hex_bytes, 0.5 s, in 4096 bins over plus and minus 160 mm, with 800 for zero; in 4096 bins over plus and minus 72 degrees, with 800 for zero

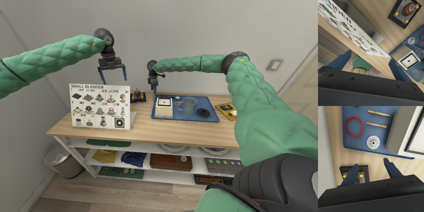R -45 461 799, -1 100 1, 32 1 -95, 72. L -262 271 597, 0 100 0, 91 0 43, 110. Base. Camera 591, 0 62 79, 100 0 0

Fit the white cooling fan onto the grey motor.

9A78E7B877FC80B69E5948087FB805800800800000801800800
